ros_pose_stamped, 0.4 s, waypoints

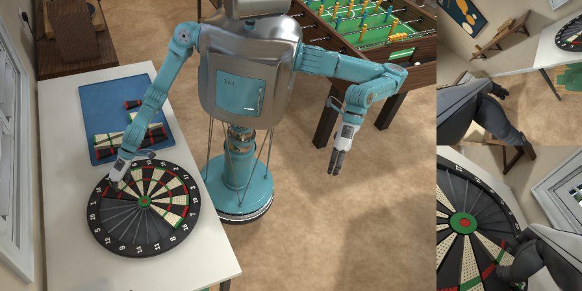R 568 -332 46, -3 -11 -99, 97 -25 0, 19, tips 16 22 125, 15 68 126, 7 44 63. L 352 399 271, 0 0 -100, -100 0 0, 96, tips 15 12 123, 21 -106 124, 4 -106 125. Base. Camera 1184 243 1149, -64 -20 -74, -32 95 3
right_pose: {position: {x: 0.5680, y: -0.3324, z: 0.0462}, orientation: {x: 0.789, y: 0.612, z: -0.045, w: 0.037}}
right_gripper: {position: 0.0193}
right_thumb: {thumb_x: 0.0155, thumb_y: 0.0218, thumb_z: 0.1246}
right_index: {index_x: 0.0152, index_y: 0.0678, index_z: 0.1256}
right_middle: {middle_x: 0.0067, middle_y: 0.0444, middle_z: 0.0632}
left_pose: {position: {x: 0.3524, y: 0.3995, z: 0.2711}, orientation: {x: -0.707, y: 0.707, z: 0.000, w: 0.000}}
left_gripper: {position: 0.0960}
left_thumb: {thumb_x: 0.0151, thumb_y: 0.0120, thumb_z: 0.1231}
left_index: {index_x: 0.0212, index_y: -0.1057, index_z: 0.1242}
left_middle: {middle_x: 0.0041, middle_y: -0.1062, middle_z: 0.1253}
base: {forward: 0.0000, left: 0.0000, turn_left: 0.000}

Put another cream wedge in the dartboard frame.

right_pose: {position: {x: 0.5656, y: -0.3332, z: 0.0593}, orientation: {x: 0.788, y: 0.612, z: -0.047, w: 0.034}}
right_gripper: {position: 0.0258}
right_thumb: {thumb_x: 0.0155, thumb_y: 0.0187, thumb_z: 0.1245}
right_index: {index_x: 0.0152, index_y: 0.0743, index_z: 0.1255}
right_middle: {middle_x: 0.0067, middle_y: 0.0445, middle_z: 0.0632}
left_pose: {position: {x: 0.3528, y: 0.3992, z: 0.2711}, orientation: {x: -0.707, y: 0.707, z: 0.000, w: 0.000}}
